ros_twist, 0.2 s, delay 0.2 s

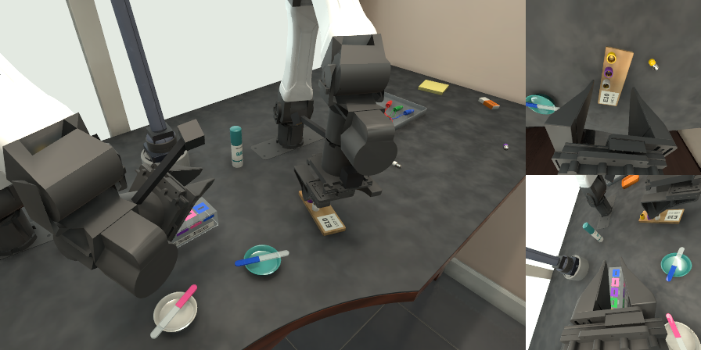R 253 -13 147, -44 76 -48, 89 32 -32, 23. L 288 201 44, -1 0 -100, 28 96 0, 62. Camera 623 -146 447, -66 43 -61, 54 84 0

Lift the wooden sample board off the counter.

right_twist: {linear: {x: 0.000, y: 0.001, z: 0.000}, angular: {x: 0.00, y: 0.00, z: 0.00}}
right_gripper: {position: 0.023}
left_twist: {linear: {x: -0.003, y: 0.002, z: -0.017}, angular: {x: 0.00, y: 0.00, z: 0.00}}
left_gripper: {position: 0.062}
